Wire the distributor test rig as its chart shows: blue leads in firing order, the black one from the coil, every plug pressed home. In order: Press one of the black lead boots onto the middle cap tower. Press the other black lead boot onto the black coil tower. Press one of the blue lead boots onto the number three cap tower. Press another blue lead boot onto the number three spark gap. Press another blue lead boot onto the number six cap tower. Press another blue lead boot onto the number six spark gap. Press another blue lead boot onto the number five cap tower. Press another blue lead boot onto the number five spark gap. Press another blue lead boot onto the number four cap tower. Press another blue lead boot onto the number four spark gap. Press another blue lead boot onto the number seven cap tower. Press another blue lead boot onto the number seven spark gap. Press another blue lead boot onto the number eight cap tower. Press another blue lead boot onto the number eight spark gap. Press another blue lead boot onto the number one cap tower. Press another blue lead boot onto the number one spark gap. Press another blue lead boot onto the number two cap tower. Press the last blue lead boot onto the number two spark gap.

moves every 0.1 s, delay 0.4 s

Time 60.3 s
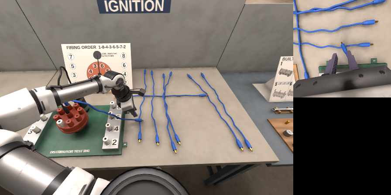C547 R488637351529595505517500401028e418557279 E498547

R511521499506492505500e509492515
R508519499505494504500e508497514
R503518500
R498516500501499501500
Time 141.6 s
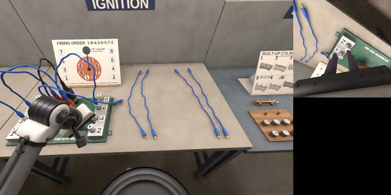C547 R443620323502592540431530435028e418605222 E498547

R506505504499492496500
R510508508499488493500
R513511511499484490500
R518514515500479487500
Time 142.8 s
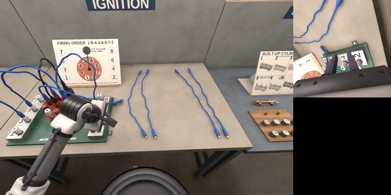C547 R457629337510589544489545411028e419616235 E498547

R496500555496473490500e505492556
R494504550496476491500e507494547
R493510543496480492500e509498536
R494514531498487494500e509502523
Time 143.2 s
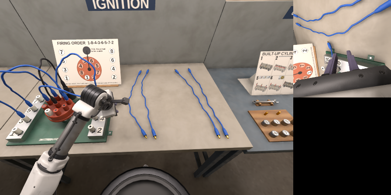C547 R463631356508588548531543415028e420620254 E498547

R496518520499492496500e507506511
R498515510
R499510505
R499505502
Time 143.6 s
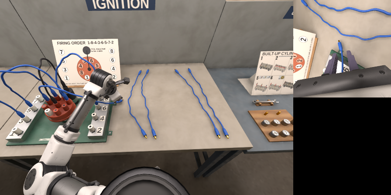C547 R462634376505590543561531427028e424618274 E498547

hold
hold
hold
hold
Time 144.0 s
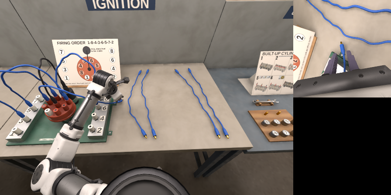C547 R461639380505590543565529430028e426620278 E498547

R502509506501499499500
R504519512502499498500
R505527515503499498500
R504527515503499498500e508512500
R500524511
R497518506501500500500
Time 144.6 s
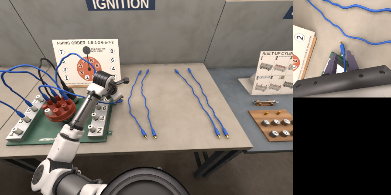C547 R461640381505590544566530431028e426621278 E498547

R496512502
R497507500
R498503499
hold
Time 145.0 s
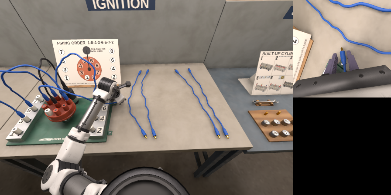C547 R462651387507588547567530432028e430626278 E498547

hold
R500500500500500500472
hold
hold
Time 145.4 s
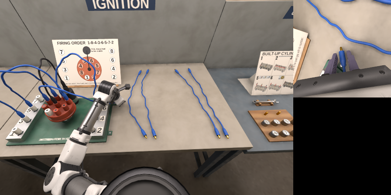C547 R461655388507588547567531432028e431628277 E498547

hold
hold
hold
hold
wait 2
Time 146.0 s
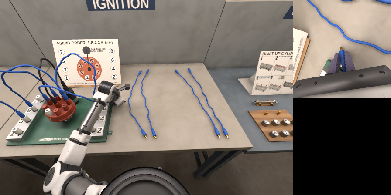C547 R461655387507588547567531432016e431628277 E498547

hold
R500491500
R500480500
R500468497499501501500e491482508
R501461492496502503500e488474510
R502457477491506509500e485465512
R505458463486510515500e484458513
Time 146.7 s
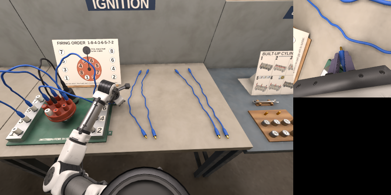C547 R461653387507588547567531433016e431628277 E498547

R504461455483512518500e484453511
R501465454483513520500e481439506
R494470454486515521500e478426494
R486475455488517520500e479420481
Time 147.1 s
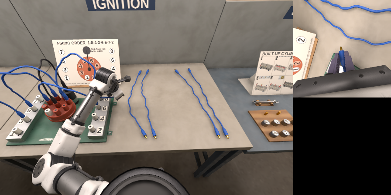C547 R462636381502592539560531426016e426618281 E498547

R478483459489519519500
R472492466489520518500e492435472
R473499477488518518500e499437482
R477500485488516519500e506451497
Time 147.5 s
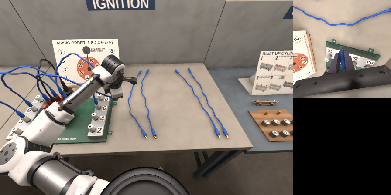C547 R461622362479595522535528411016e418593282 E498547

R483503492488516520500
R483504496489515521500
R479508499492512518500
R475512502495509513500
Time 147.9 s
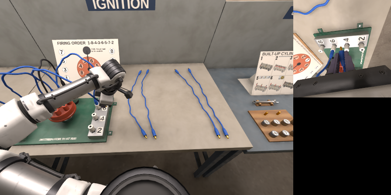C547 R450619350459590516502518402016e414566273 E498547

R476516504498505507500e499500497
R481516504499502503500
R488513503
R494510501
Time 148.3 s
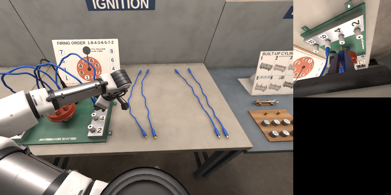C547 R442622348439578514480502402016e417557276 E498547

hold
hold
hold
R500501500
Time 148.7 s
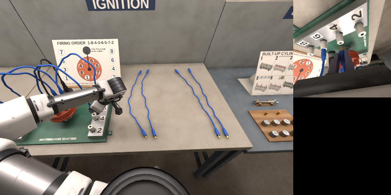C547 R435628350436575515477500403016e416558275 E498547

R500502499500500501500
R500503499501500502500
R501504500
R501506500
R500506500
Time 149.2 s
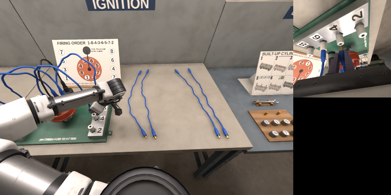C547 R435629350436575515477500403016e416559275 E498547

R500506500
R500506500
R500506500
R500506500
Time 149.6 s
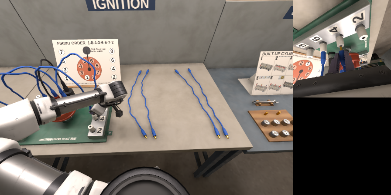C547 R435631350435574516477500403016e416560276 E498547

R500507500
R500508500
R500508500e501501502
R500510500499500499500
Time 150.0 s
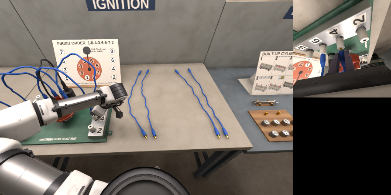C547 R435633350434574516477501403016e416562276 E498547

R500511500
R500513500
R500511500
R500511500
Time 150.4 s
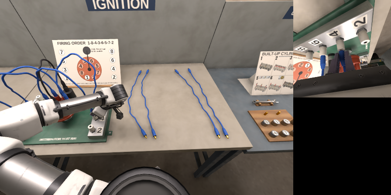C547 R435635350434573516477501403016e416562277 E498547

hold
hold
R500505500
R501501500499500498513
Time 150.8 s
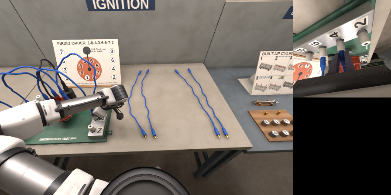C547 R434636350433573516477500403016e416563278 E498547

R501500499
hold
hold
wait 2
R501499500
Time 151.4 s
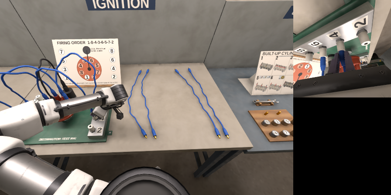C547 R435635349434573515477500403016e416562277 E498547

R507495499
R516489497500501499500
R527483495499501498500e504492508
R534480494497502495500e505489509
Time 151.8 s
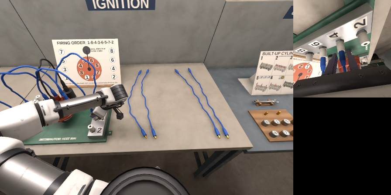C547 R435635349435574515477500403029e416562277 E498547

R536484497492506488500
R534492499487510481500
R531498502485511477500
R529501503484512477500
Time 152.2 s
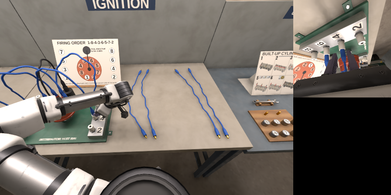C547 R443630348436576516476500403029e417561278 E498547

R529504504485513477500
R530506505486514477500e501520509
R531507505486514477500e503521513
R530508505486515478500
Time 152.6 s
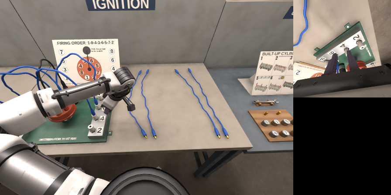C547 R457627348461592507461491408029e417562279 E498547

R528510503486514478500
R527510501485513478500
R525509499483512479500e511523521
R523509497482512480500e512510522
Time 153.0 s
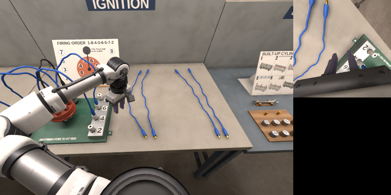C547 R472629349496599489437489423029e418573285 E498547

R521510495481511480500e513503522
R519510494481510481500e515502524
R517512493482509484500e515503522
R515516493484508487500e515510520
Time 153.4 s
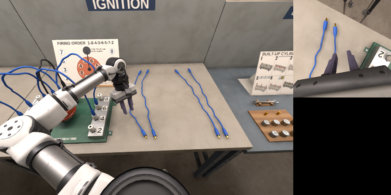C547 R481633349519593468423493436029e421581291 E498547

R511518493488506490500e512516514
R508520493492504494500
R505516494496502497500
R503511496
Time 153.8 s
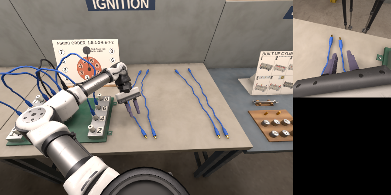C547 R489637347533574441414499449029e427582300 E498547

R501505499
hold
R500500500
hold
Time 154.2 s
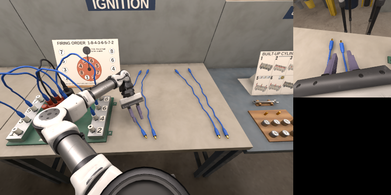C547 R492645344536564432411501454029e431589305 E498547

R501500499
R504503494499500499500
R507507487497500499500
R510511481496501498500
R513513478496501498500
R512514479496500498500e497510493
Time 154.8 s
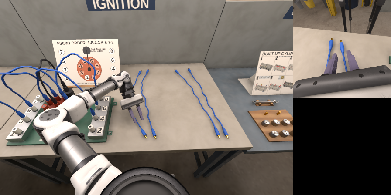C547 R492645344536564432411501454029e431590304 E498547

R509513483
R505512489
R503511494
R502509498
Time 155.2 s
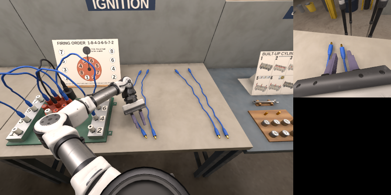C547 R496650337537560429411501454029e430594302 E498547

R501506499
hold
hold
R499500500500500500472
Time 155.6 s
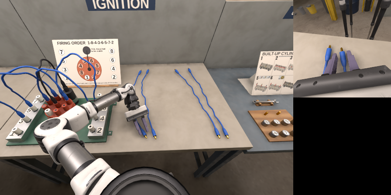C547 R499655331538558428411501454029e429597300 E498547

hold
hold
hold
hold
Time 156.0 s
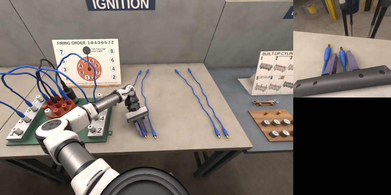C547 R499656331538558428411501454029e429598300 E498547

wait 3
R500491500
R500480500
R499469499501501501500
R497460495504502502500e490472494
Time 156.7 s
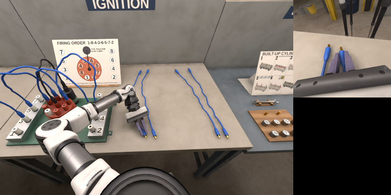C547 R499656331538558428411501454015e429598300 E498547

R492453489511503506500e483459484
R487448482518504509500e479450474
R484446478522505511500
R482447477523506511500
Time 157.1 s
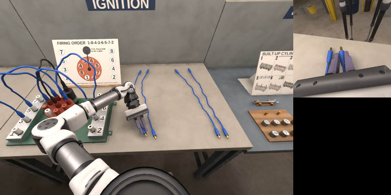C547 R499649331537559428411501455015e428595300 E498547

R482447478524506511500
R481447478525506511500
R480447478525507510500e492460446
R478447479525507509500
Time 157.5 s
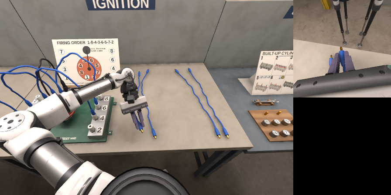C547 R494627324525578443408500460015e420574290 E498547

R473447482526507508500
R468449485526508507500e499487426
R461453489524508505500e503496421
R454458494522508503500e506509423
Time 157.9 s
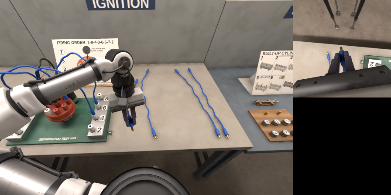C547 R486605315508596474405499468015e415556269 E498547

R447468502518508499500e507521434
R441479509515507497500e506528453
R439492515512507497500e500537475
R440502520510508498500e495542491
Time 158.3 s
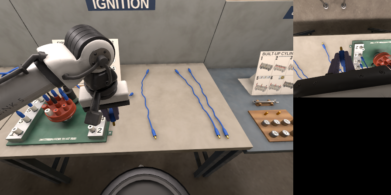C547 R473584309497599511402500479015e414550239 E498547

R442512524509509498500e494542503
R444519527509509499500
R448526530510510500500e496542510
R452531532511511501500e498541510
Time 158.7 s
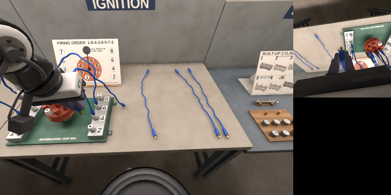C547 R450574312503594534401506490015e416562219 E498547

R456535533511511502500
R459538534511511502500
R462540536511511502500e502544523
R466540538510510501500
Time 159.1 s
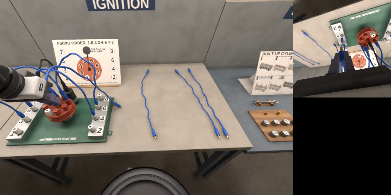C547 R426581322510589545401509505015e414580221 E498547

R476537537508508501500
R487532534506506500500
R497526528
R503521522501501500500
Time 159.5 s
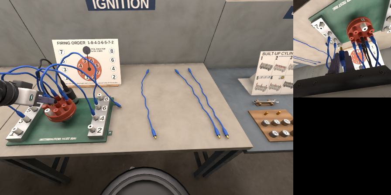C547 R408596336517581557403504523015e414597228 E498547

R505515513
R503510507
R501505503
R501503501
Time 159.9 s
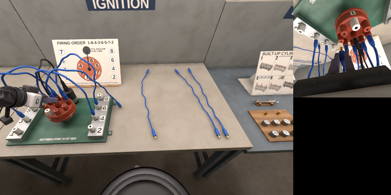C547 R401609349522575562405502531015e415606237 E498547

R501501500e499497498
hold
hold
hold
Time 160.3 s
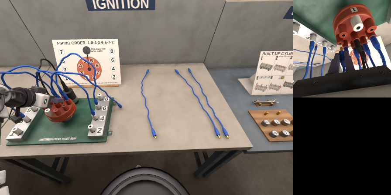C547 R402613353522575562405501532015e415609239 E498547

R500502500501500500500
R500504500502500500500
R500505500
R500505500
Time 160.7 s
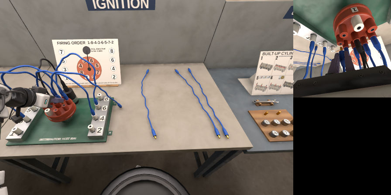C547 R403613353522575562405501532015e415608239 E498547

R500506500
R500506500
R500506500
R500506500
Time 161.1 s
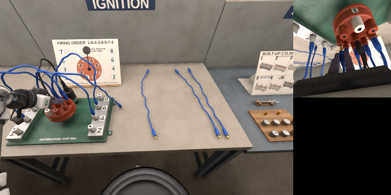C547 R403615353522574563405501532015e416609238 E498547

R500507500
R500508501
R500509501
R500509501
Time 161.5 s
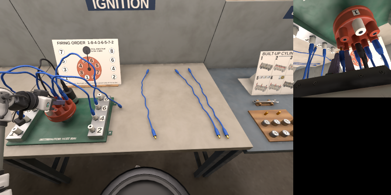C547 R402617353521574563405500532015e416611238 E498547

R500510501
R500512501
R500513501
R500514501
